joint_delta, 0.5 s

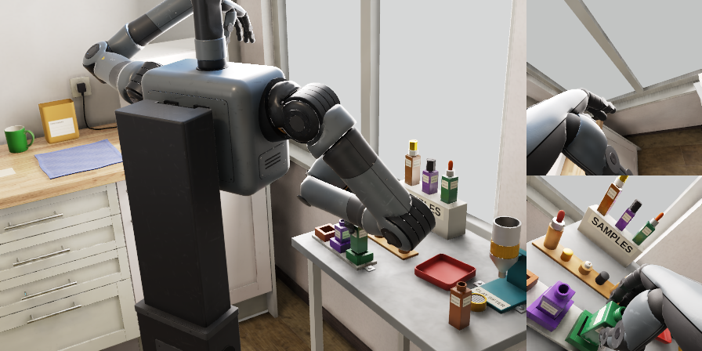R joints 7 46 -60 125 -11 -90 96, 411 -156 111, 1 -1 -100, 89 -46 2, 28, tips 16 22 123, 25 66 125, 6 67 124, -13 42 57. L joints 42 85 -1 129 85 -97 51, 487 274 566, 0 0 -100, -100 0 0, 96, tips 17 13 122, 29 -106 123, 6 -107 125, -18 -107 121. Torso joints 839. Camera -948 -857 898, 74 55 -38, 58 -82 -6

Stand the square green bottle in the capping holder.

R495478488445480525522485t503528492i499486495m500488495r500499500 L498500502500500500500500
